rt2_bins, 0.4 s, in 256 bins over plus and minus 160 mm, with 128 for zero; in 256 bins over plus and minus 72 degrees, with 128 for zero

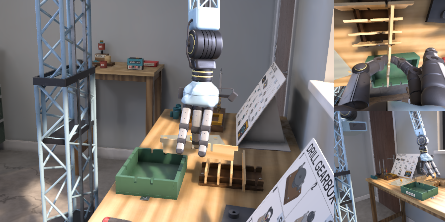R 506 -466 124, -1 -9 -100, -9 -99 9, 0, tips 0 -13 175, 30 102 174, 0 10 177, -30 102 174. Camera 607 -1576 516, -17 95 -26, 98 18 2

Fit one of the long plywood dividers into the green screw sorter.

0 83 118 126 127 129 72 254 128 128 128 128 128 128 128 128 128 128 128 128
